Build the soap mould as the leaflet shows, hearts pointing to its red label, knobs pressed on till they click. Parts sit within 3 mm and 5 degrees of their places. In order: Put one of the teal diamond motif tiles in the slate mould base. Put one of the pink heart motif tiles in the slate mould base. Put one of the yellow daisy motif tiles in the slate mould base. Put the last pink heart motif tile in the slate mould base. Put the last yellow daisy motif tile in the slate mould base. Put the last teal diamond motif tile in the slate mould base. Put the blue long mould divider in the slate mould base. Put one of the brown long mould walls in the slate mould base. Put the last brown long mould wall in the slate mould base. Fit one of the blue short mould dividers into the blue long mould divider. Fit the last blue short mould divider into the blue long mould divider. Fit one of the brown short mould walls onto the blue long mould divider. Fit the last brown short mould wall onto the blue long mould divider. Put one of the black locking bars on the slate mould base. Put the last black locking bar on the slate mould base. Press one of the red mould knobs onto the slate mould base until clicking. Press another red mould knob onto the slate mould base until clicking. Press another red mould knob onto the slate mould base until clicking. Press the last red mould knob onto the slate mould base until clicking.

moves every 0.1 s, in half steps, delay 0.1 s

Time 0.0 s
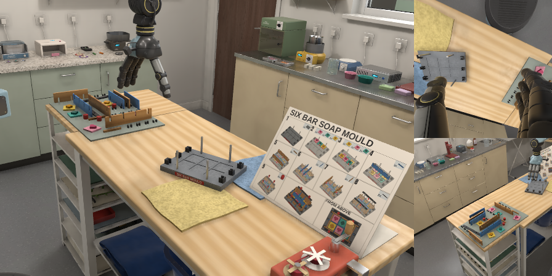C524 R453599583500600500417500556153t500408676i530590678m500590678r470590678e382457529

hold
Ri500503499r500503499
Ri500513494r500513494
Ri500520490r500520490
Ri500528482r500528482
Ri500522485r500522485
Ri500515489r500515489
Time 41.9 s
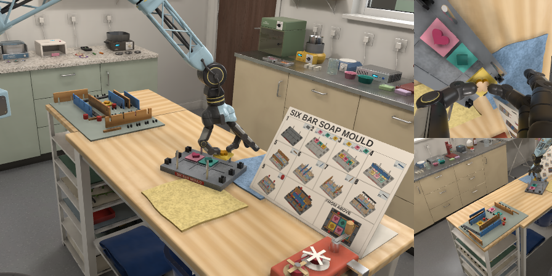C524 R524649562521598496596480522020t500476658i530595676m500519661r470608670e425504550

R500536500
R500522500499500498500
R498514501
R498512501
R500506500
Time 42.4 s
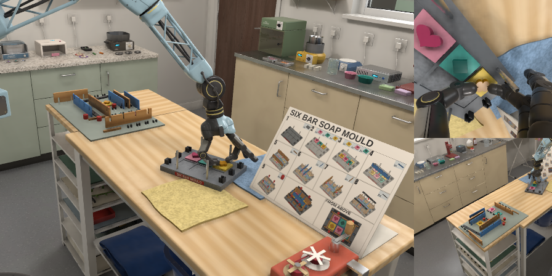C524 R524658562522597495595480522020t500476658i530595676m500519661r470608670e428510552

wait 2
Rt500504499m500493497
Rt500500501m500499500
Rt500499500m500501500
hold
Rt500498500m500502500
R500502500t500498500m500502500
Rt500498500m500502500
Rt500497500
R500488500
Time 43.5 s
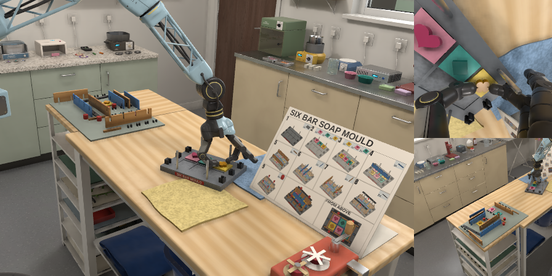C524 R524659562522597495595480522024t500475657i530595676m500522661r470608670e428510552

R500464500
R500430500t500500501i500510495m500501500r500505496
R500398500t500502500i500519489r500507495
R493396511i500520488r500513490
R480424528501498502500t500502500i500519487r500513490
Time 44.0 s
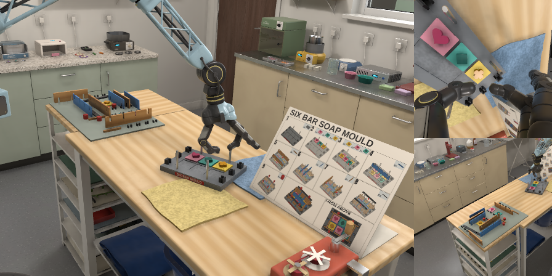C524 R524643562523597495595479522026t500474658i530607670m500523661r470610669e424502551

R462456556499496503500i500513491r500509493
R444474583499494504500i500508493r500505496e465466533
R429486601499490504500i500504496r500504496
R424494605500486506500i500502498
R425498607500486506500r500503497
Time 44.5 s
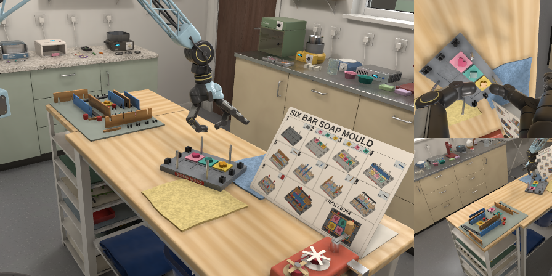C524 R510634581520598497594481528025t500475658i530623658m500523661r470621660e414491557

R425498607500486506500r500503497
R425500607500486506500
R427500606500486506500
R427500606501486508500r500503497
R424500605501486508500
